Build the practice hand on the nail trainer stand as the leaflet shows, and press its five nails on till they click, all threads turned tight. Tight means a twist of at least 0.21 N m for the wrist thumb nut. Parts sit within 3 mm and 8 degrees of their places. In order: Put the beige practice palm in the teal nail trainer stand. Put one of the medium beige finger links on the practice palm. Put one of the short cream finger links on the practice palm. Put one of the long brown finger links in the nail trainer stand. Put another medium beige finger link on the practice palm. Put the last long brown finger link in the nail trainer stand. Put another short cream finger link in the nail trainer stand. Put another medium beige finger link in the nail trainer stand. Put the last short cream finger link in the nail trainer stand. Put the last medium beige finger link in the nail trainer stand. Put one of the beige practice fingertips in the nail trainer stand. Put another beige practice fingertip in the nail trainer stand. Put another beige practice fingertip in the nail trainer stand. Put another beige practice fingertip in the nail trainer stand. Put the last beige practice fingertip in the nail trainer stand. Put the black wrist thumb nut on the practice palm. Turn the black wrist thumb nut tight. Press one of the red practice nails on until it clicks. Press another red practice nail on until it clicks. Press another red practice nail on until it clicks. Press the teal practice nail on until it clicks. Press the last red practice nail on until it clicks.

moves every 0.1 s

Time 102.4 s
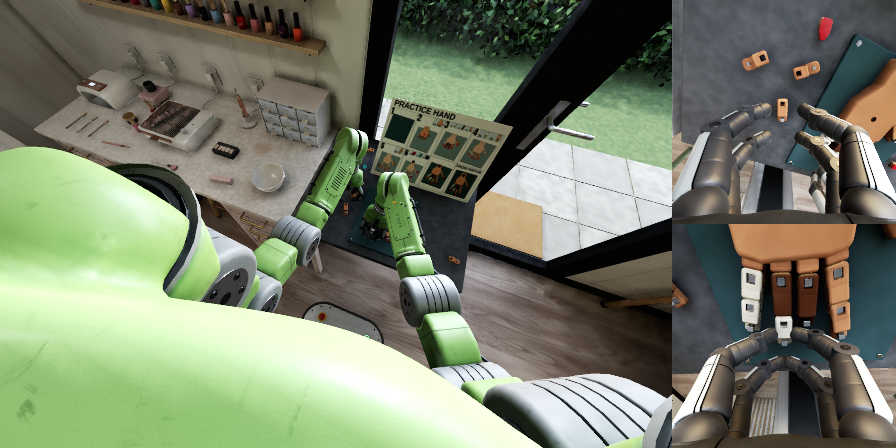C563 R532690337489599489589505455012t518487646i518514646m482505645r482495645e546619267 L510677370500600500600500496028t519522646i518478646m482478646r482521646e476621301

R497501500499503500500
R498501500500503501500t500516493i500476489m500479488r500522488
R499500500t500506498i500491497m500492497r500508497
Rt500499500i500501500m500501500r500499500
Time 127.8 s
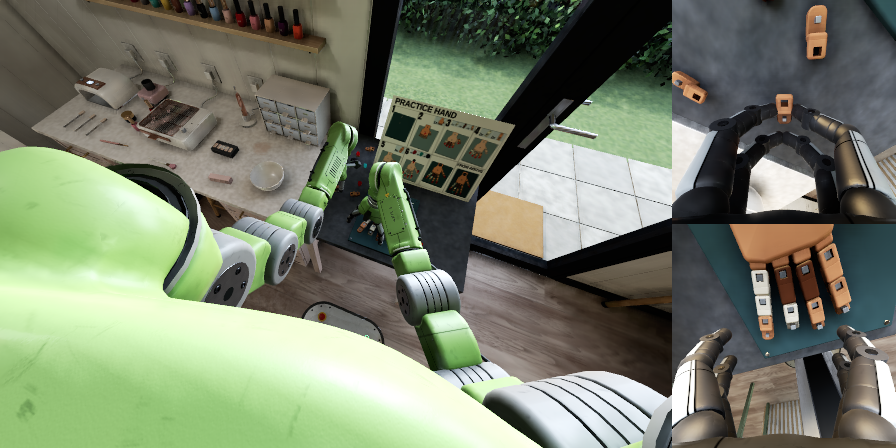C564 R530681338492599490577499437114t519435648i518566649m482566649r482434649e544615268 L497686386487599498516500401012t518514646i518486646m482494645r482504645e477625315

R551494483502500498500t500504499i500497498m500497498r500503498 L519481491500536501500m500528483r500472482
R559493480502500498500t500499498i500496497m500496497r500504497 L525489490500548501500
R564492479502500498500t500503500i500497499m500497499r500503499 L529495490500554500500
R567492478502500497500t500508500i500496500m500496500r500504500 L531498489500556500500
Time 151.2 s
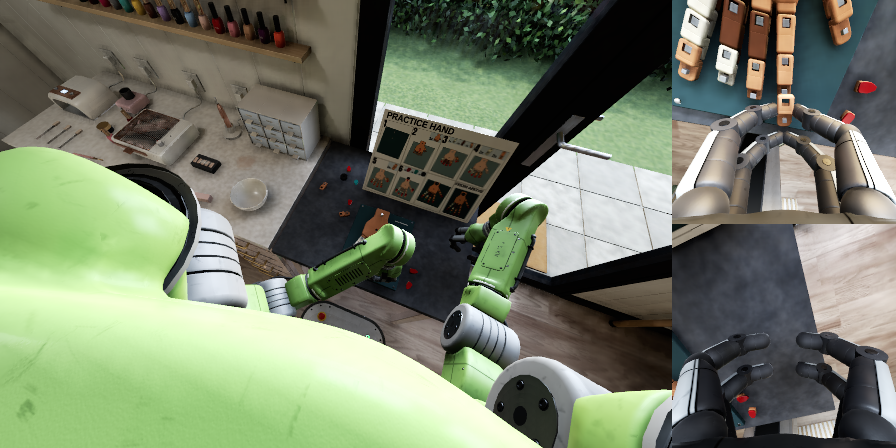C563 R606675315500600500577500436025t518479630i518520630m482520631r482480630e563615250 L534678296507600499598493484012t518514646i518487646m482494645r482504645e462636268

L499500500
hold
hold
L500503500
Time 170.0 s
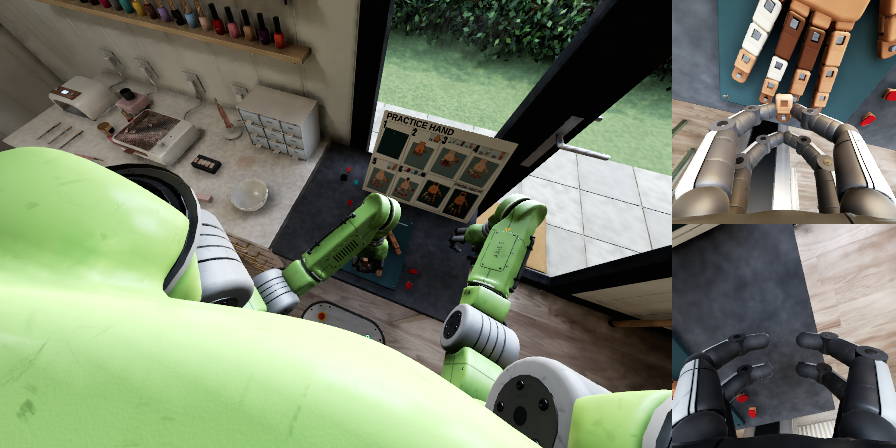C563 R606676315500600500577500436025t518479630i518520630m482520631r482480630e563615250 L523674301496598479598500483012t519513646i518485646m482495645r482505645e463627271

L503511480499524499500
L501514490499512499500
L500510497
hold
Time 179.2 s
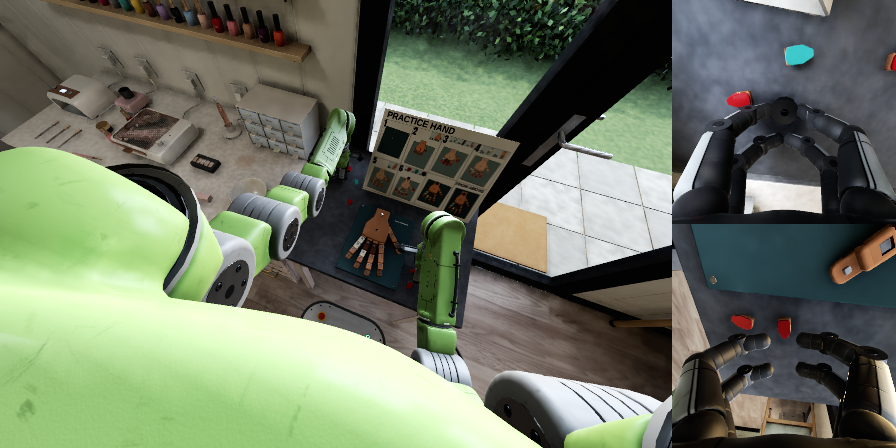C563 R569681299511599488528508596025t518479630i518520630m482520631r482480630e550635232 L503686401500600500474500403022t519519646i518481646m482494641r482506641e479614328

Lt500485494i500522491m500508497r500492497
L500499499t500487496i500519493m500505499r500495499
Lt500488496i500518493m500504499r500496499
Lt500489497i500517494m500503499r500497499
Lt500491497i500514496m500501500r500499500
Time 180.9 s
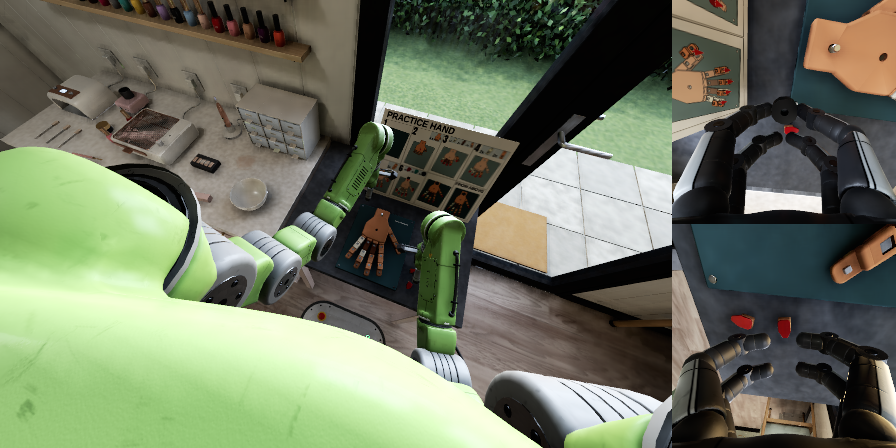C563 R569682300511599488528508596025t518479630i518520630m482520631r482480630e550635232 L527671367500600501473501404023t519520647i518481647m482492643r482510644e485628305

L528500457499500500500t500496499i500507498m500496502r500503501
L522502468i500506498m500495502r500504501
L514504479t500497499i500505499m500496502r500504502
L507505488i500504499m500497501
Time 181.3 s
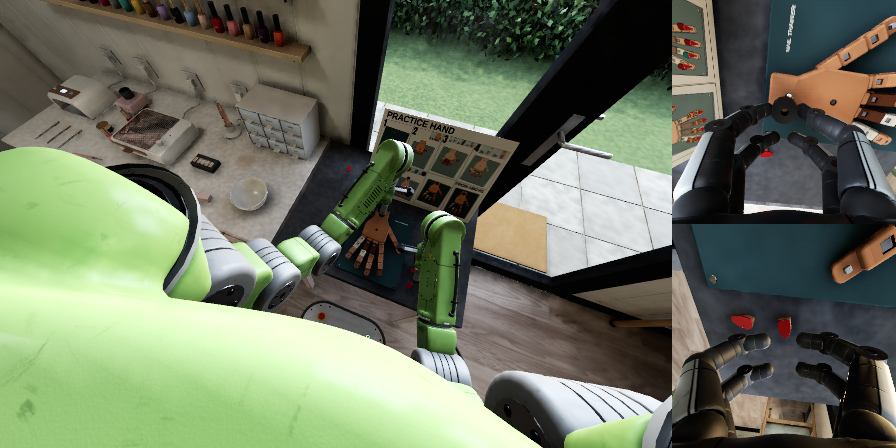C563 R569682300511599488528508596025t518479630i518520630m482520631r482480630e550635233 L537672354500600500473500404024t519520647i518480647m482487645r482513645e487630298

hold
L500500498
Lr500501500
hold
L499500500
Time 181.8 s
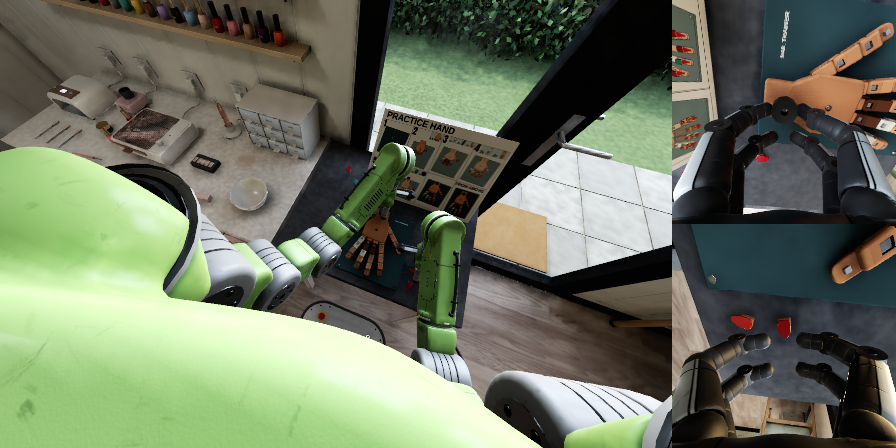C563 R569682300511599488528508596025t519479630i518520630m482520631r482480630e550635232 L537673352500600500473500404024t519520647i518480647m482486646r482515646e487631297

L499502500t500496499i500506499r500499500
L500503500i500506498m500501499r500498499
L500503500i500507498
Li500506498m500501500r500499500
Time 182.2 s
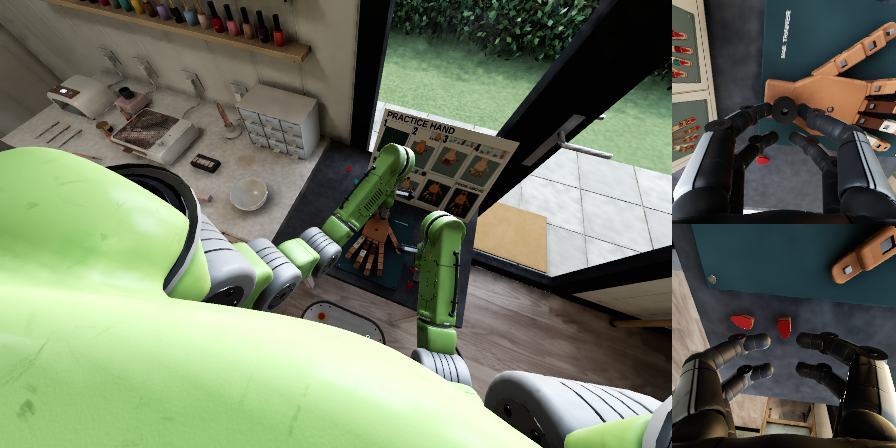C563 R569682300511599488528508596025t518479630i518520630m482520631r482480630e550635232 L538674352500600500473500404024t519520647i518480647m482487645r482514645e487631298

L499501499
Li500506498
L498500499
Li500505499m500499500r500501500
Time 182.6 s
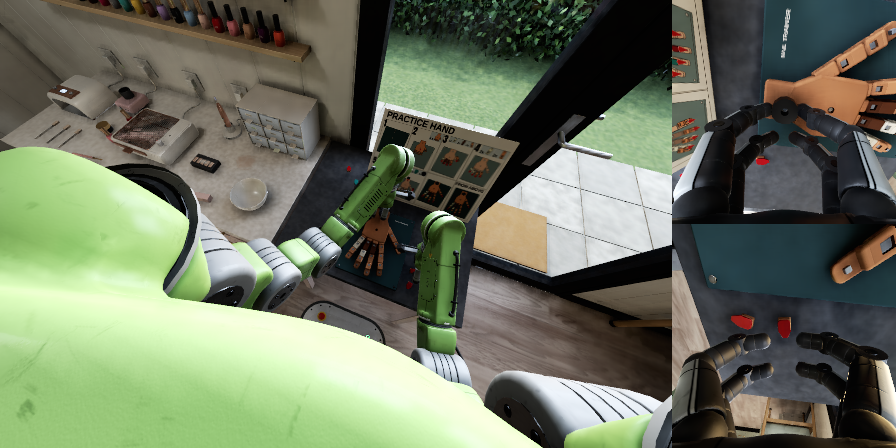C563 R569682300511599488528508596025t518479630i518520630m482520631r482480630e550635232 L537675352500600500473500404024t519520647i518480647m482487645r482514646e487631297

L499500500t500497499i500504499m500498500r500502500
L500501500
L500502499i500504499
L500502499t500496499i500506498m500501500r500499500
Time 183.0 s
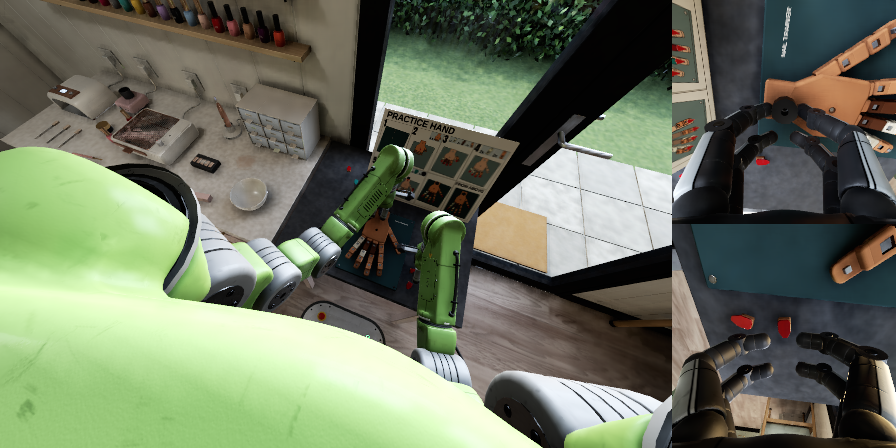C563 R569682300511599488528508596025t518479630i518520630m482520631r482480630e550635232 L537675352500600500473500404025t519521647i518480647m482485646r482515646e487631297

L499502499t500494498i500508497m500503499r500497499
L499502499m500504499r500496499
L499502499
Li500507498m500501500r500499500
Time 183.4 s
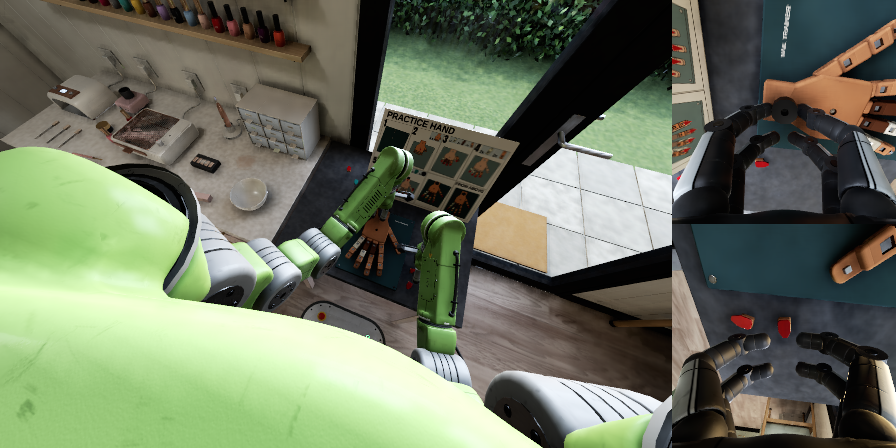C563 R569682300511599488528508596025t519479630i518520630m482520631r482480630e550635232 L537676352500600500473500404024t519520647i518481647m482488645r482512645e486631297

hold
Lt500495499i500506499m500499501r500501501
Lt500496499m500498501r500502501
Li500505499r500502500
L501500501500513500500t500493498i500509497m500503499r500497499
L502500504500537500500t500489496i500515495m500508496r500492496
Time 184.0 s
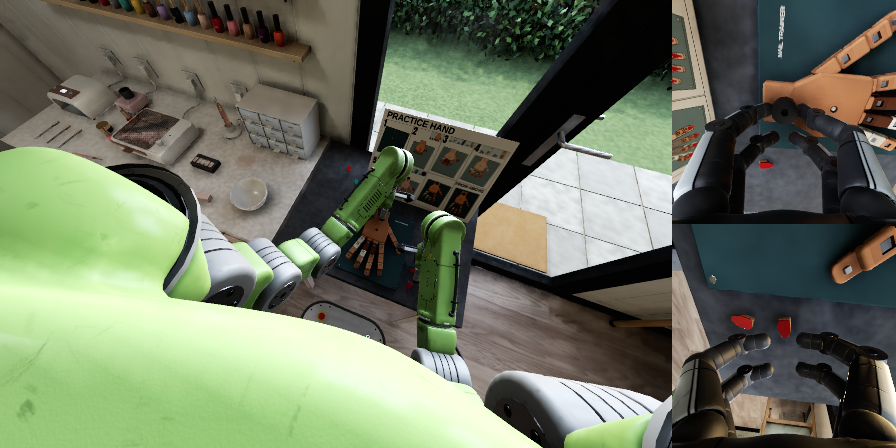C563 R569682300511599488528508596025t518479630i518520630m482520631r482480630e550635233 L538677353500600500461500408024t519520647i518481647m482489645r482512645e487631297

L504500506500555500500t500487495i500518493m500511495r500489495
L506500506500562500500t500488496i500517494m500508497r500492497
L508500505500563500500m500504499r500496499
L509499503500563500500t500489496m500503499r500497499
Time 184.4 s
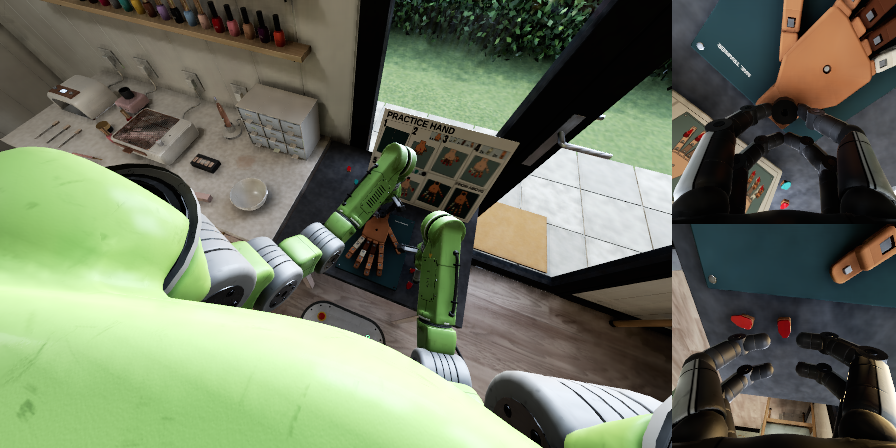C563 R569682300511599488528508596025t518479630i518520630m482520631r482480630e550635232 L540677355500600500404500470023t519520647i518481647m482494643r482507643e489629300

L509499501500563499500i500515495m500502499
L509499498500563499500t500490496i500514495m500501499r500499499
L508499496501563500500t500490497i500513496
L508499494501563500500m500501500
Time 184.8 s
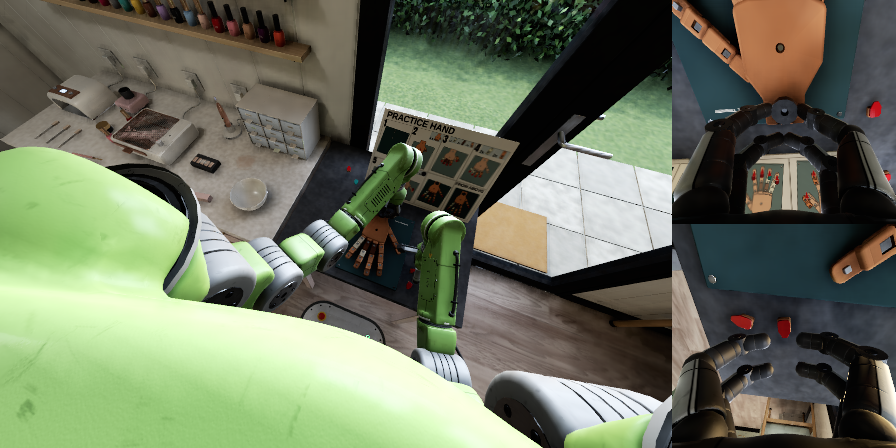C563 R569682300511599488528508596025t518479630i518520630m482520631r482480630e550635232 L544677355500600500417500556023t519520647i518481647m482493643r482507643e491626300

L506499493500562500500i500514495m500502499
L504500492500562500500
L503500491500563499500
L501499490500563500500t499491497i500513496m500501500r500499500
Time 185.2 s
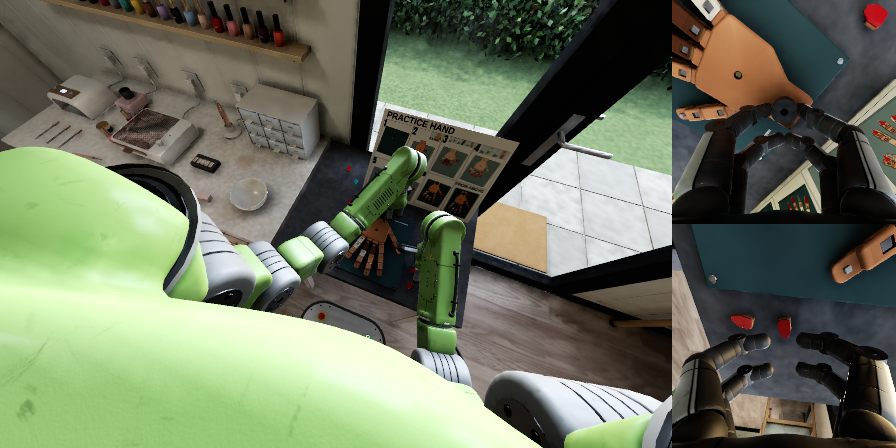C563 R569682300511599488528508596025t518479630i518520630m482520631r482480630e550635232 L546677352500600500491500600023t519519647i518481647m482494643r482507643e491625299

L498499490500563500500m500500501
L496500490500563500500r500500501
L495499491500563500500t500492497i500512496
L493499492500563500500i500511496m500499500r500501500
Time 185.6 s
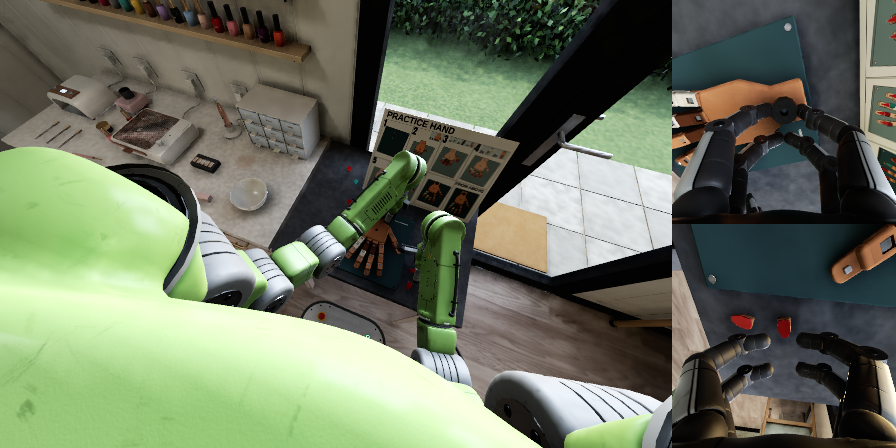C563 R569682300511599488528508596025t518479630i518520630m482520631r482480630e550635232 L545677348500600500572500569023t518519647i518480647m482493644r482508644e489625296

L491500494500563500500t500493498i500510497m500498500r500502500
L490500496500562500500t500494498
L490499498500563500500t500493498
L490499500500563500500t500492497i500512496m500501499r500499499
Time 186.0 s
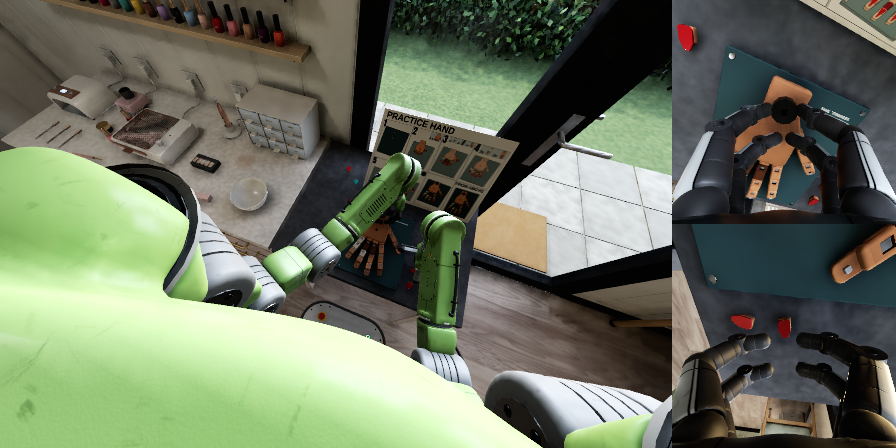C563 R569682300511599488528508596025t518479630i518520630m482520631r482480630e550635233 L541677347500600500599500487023t519520647i518480647m482491644r482510644e486624294

L490500503500563500500t500490497i500514496m500503499r500497499
L491500504500562500500t500490496i500514495m500503499r500496499
L493499506500563500500t500495499i500507498m500501500r500499500
L494499507500563500500t499500500i500499500m500498500r500502500
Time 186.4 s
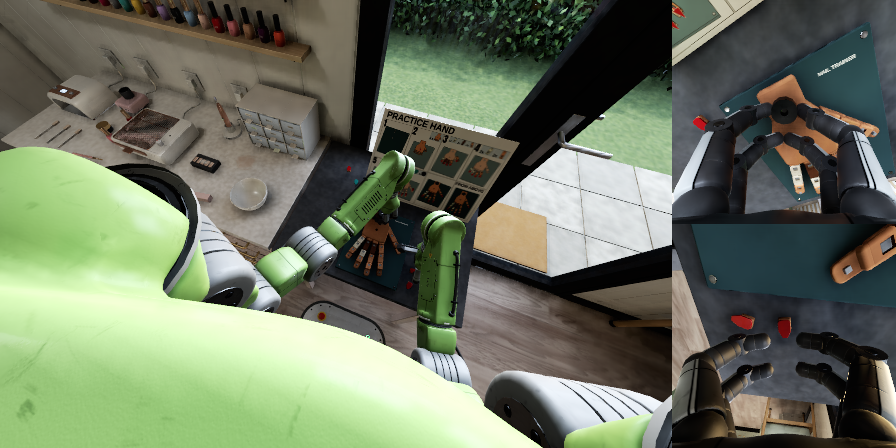C563 R569682300511599488528508596025t518479630i518520630m482520631r482480630e550635233 L538677349500600500553500415024t519520647i518480647m482493643r482508643e484621294

L496499506500550500500t500501500
L498500503500526500500t500501500i500499500m500497501r500503501
Lt500502500i500498500m500497501r500504501
L499499499t500502500i500497500m500496501r500504501
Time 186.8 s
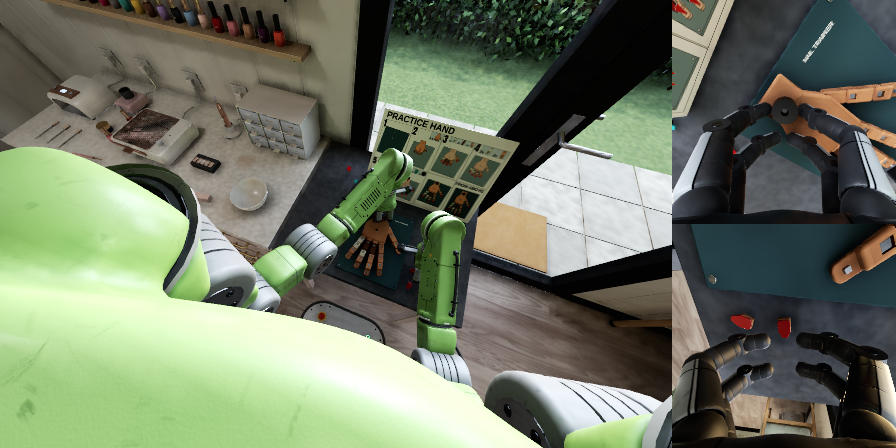C563 R569682300511599488528508596025t518479630i518520630m482520631r482480630e550635232 L537677350500600500521500402029t519522647i518478647m482490644r482511644e484620294

Lt500507499i500493499m500488501r500511501
Lt500505500i500495500m500487502r500512502
Lt500502500i500497500m500488502r500511502
hold
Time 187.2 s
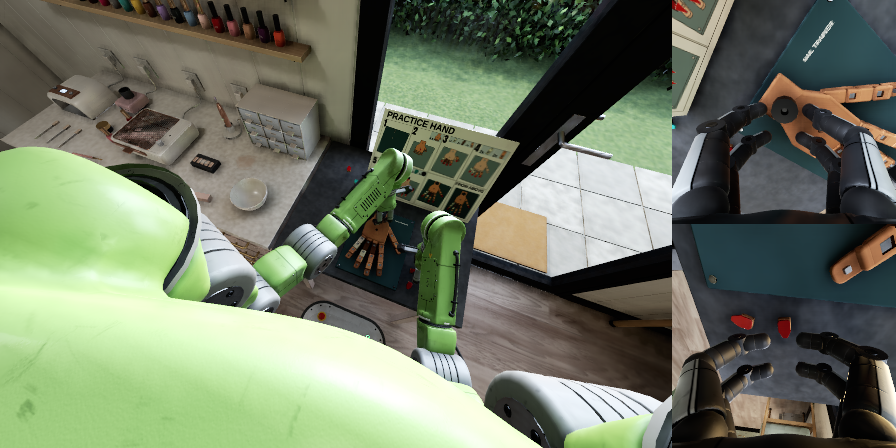C563 R569682300511599488528508596025t518479630i518520630m482520631r482480630e550635232 L537677350500600500522500402038t519527647i518473647m482476646r482523646e484620294

L501500498500487500500m500496501r500504501
L502500494500464500500
L504499492500446500500
L505499492500439500500
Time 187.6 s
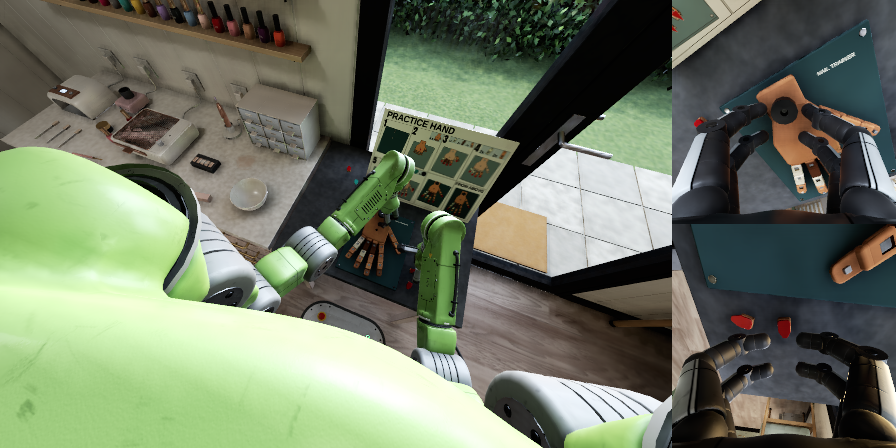C563 R569682300511599488528508596025t518479630i518520630m482520631r482480630e550635232 L538677348500600500569500427038t519527647i518473647m482474647r482526647e484621293

L507499494500438500500
L508500495500438500500
L509499497500438500500
L508499499500438500500
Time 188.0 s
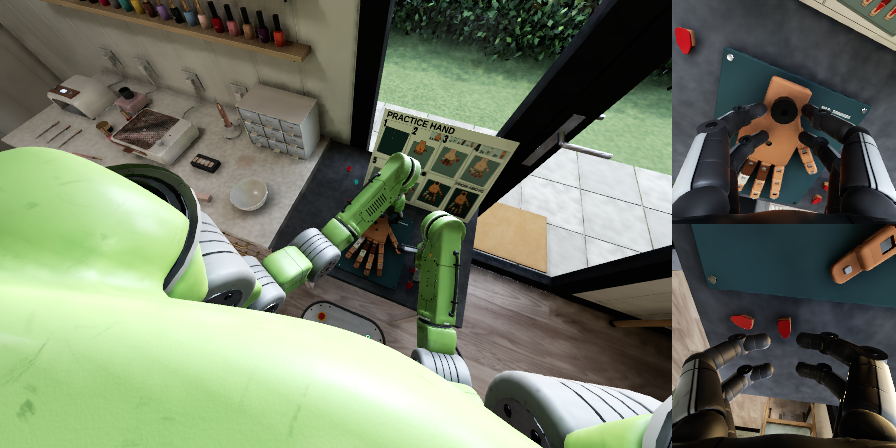C563 R569682300511599488528508596025t518479630i518520630m482520631r482480630e550635232 L542677347500600500600500507038t519527647i518473647m482474647r482526647e486624294

L508499502500438500500
L508500504500438500500
L507499505500438500500
L505499506500438500500
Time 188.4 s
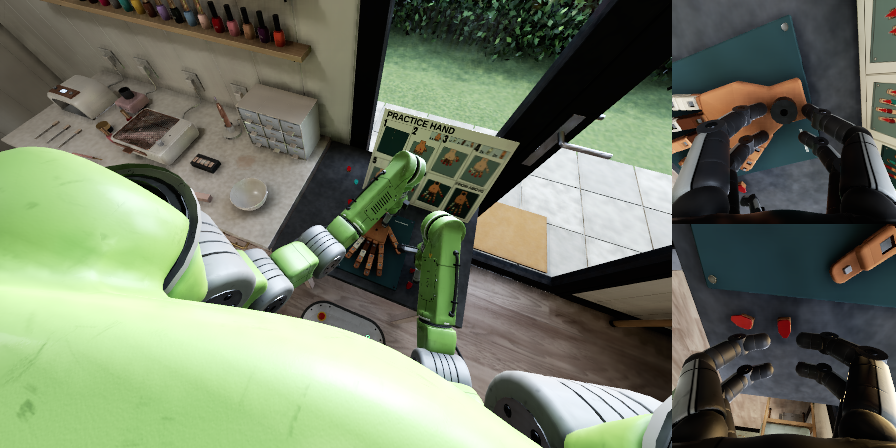C563 R569682300511599488528508596025t518479630i518520630m482520631r482480630e550635232 L545677348500600500558500581038t519527647i518473647m482474647r482526647e489625296

L503499508500438500500
L501499509500438500500
L500499509500438500500
L497500508500438500500
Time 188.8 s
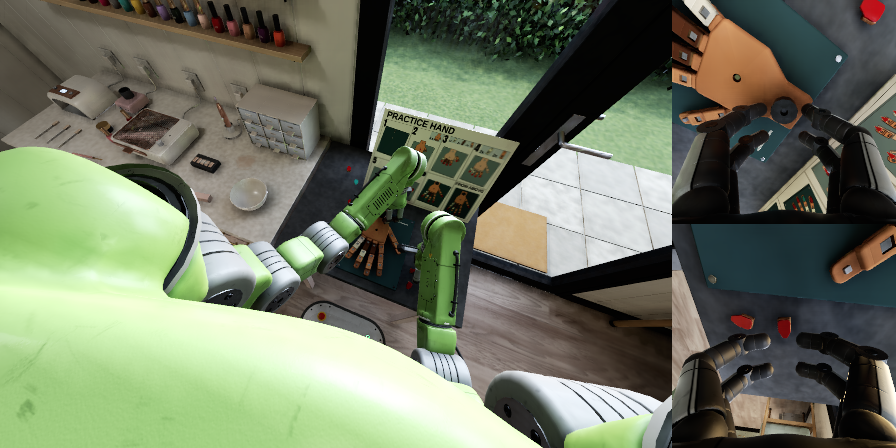C563 R569682300511599488528508596025t518479630i518520630m482520631r482480630e550635232 L546677352500600499474501597038t519527647i518473647m482474647r482526647e491625299

L495499508501438500500
L494499507501438500500
L493499505500438500500
L491500503500438500500
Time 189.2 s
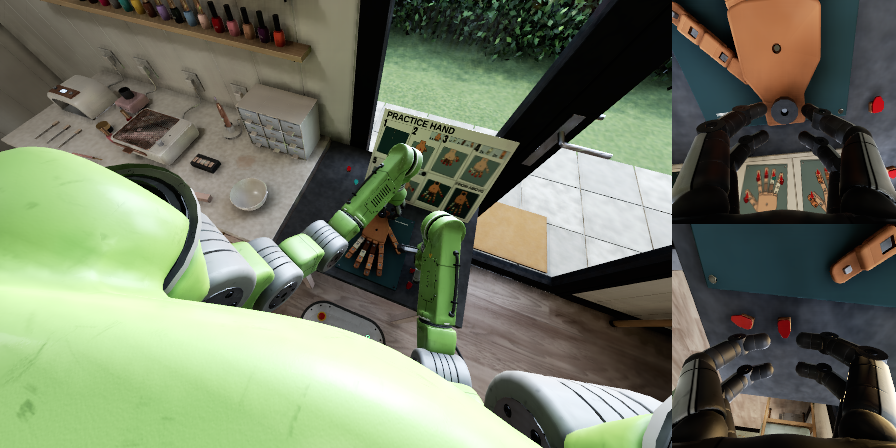C563 R569682300511599488528508596025t518479630i518520630m482520631r482480630e550635232 L543677355500600500409500542038t519527647i518473647m482474647r482526647e491626300

L490499502500438500500
L490499500500438500500
L490499498500438500500
L491500495500438500500
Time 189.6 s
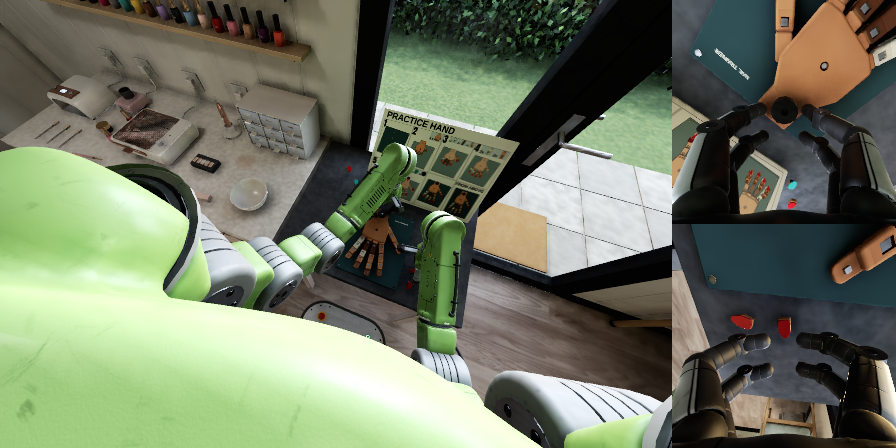C563 R569682300511599488528508596025t518479630i518520630m482520631r482480630e550635232 L540677355500600500410500456038t519527647i518473647m482474647r482526647e489629300

L492499494500438500500t500494500i500506500m500505500r500495500
L493499493500438500500
L495500493500452500500t500494500i500506500m500505500r500495500
L497500496500475500500t500494500i500506500m500505500r500495500
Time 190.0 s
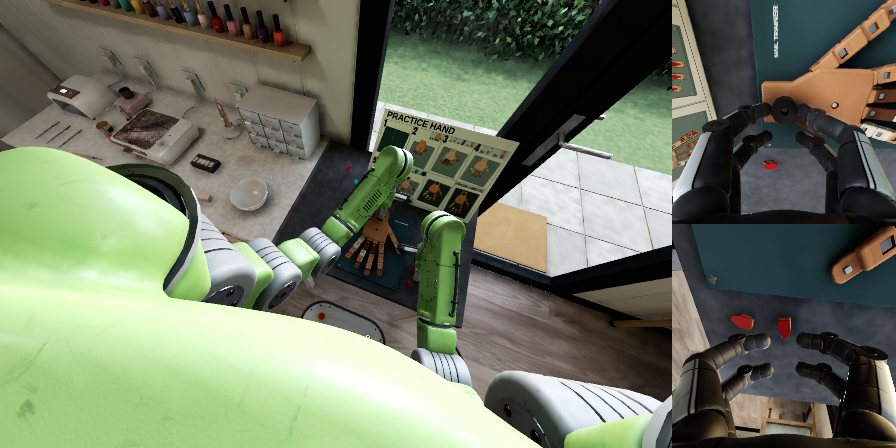C563 R569682300511599488528508596025t518479630i518520630m482520631r482480630e550635232 L537677353500600500464500407026t519521647i518479647m482479647r482521647e487631298

Lt500499499m500505500r500495500
Lt500490496i500514495m500512496r500488496
Lt500481492i500525488m500522490r500478490
L500500501500513500500t500479491i500528486m500522488r500477488
